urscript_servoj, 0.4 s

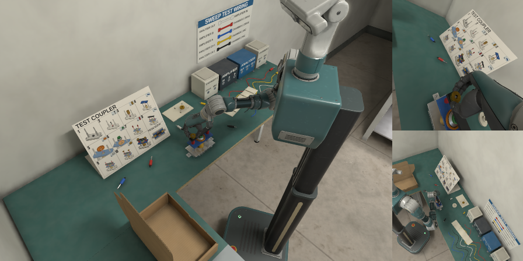R joints 2 31 -30 118 9 -70 33, 442 -110 134, 0 2 -100, 99 14 0, 20, tips 14 28 124, 24 63 125, 5 63 125, -10 43 56, -22 42 51. Torso joints 873. Base. Camera 167 746 1113, 20 -66 -72, -96 -29 0
servoj([0.0365, 0.5392, -0.5159, 2.0681, 0.1649, -1.2230, 0.5735])
rq_move(202)
set_thumb([0.014, 0.028, 0.124])
set_index([0.024, 0.063, 0.125])
set_middle([0.005, 0.063, 0.125])
set_ring([-0.010, 0.043, 0.056])
set_little([-0.022, 0.042, 0.051])
set_torso([0.873])
set_base([0.000, 0.000, 0.0000])

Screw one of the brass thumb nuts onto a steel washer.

servoj([0.0400, 0.1787, -0.5036, 1.9724, -0.4254, -1.6656, 1.1405])
rq_move(241)
set_thumb([0.018, 0.051, 0.117])
set_index([0.022, 0.054, 0.122])
set_middle([0.005, 0.053, 0.120])
set_ring([-0.010, 0.042, 0.057])
set_little([-0.021, 0.041, 0.052])
set_torso([0.875])
set_base([0.000, 0.000, 0.0003])
